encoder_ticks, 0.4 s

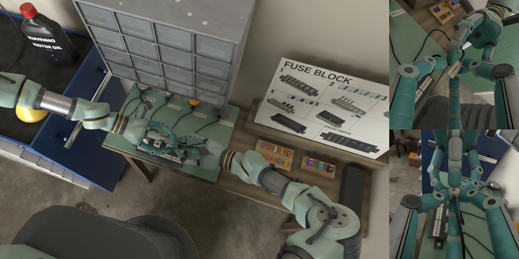R joints 76 40 -122 89 -146 -43 -25, 473 -46 941, 4 97 -25, 96 -10 -25, 4, tips 0 -15 146, 11 8 146, -1 1 145. L joints 83 34 -124 102 -141 -13 22, 470 -20 952, 11 -89 -44, -21 -45 87, 29, tips 0 23 146, 20 -11 146, -20 -11 147. Torso joints 452. Base. Camera 232 -192 1721, 37 14 -92, 34 -94 -1
2914,2503,656,3063,385,1557,1762,4,0,-15,146,11,8,146,-1,1,145,2996,2432,638,3209,446,1899,2296,29,0,23,146,20,-11,146,-20,-11,147,452,0,0,2048

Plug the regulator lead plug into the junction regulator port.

2916,2514,658,3099,391,1624,1747,3,0,-1,138,-8,-4,134,15,-9,132,3024,2480,613,3246,448,1886,2301,29,0,22,146,20,-11,146,-20,-11,147,452,0,0,2048
